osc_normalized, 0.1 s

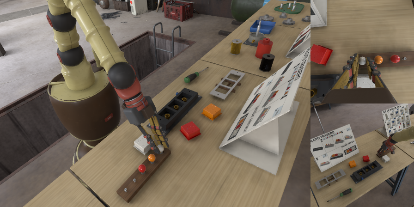R 703 -134 54, 44 -1 -90, -3 -100 0, 22. Base. Camera 1005 -461 628, -51 56 -65, 78 62 -8

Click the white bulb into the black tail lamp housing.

[-0.001, -0.001, 0.063, 0.000, 0.000, 0.000, 0.75, 0.000, 0.000, 0.000]
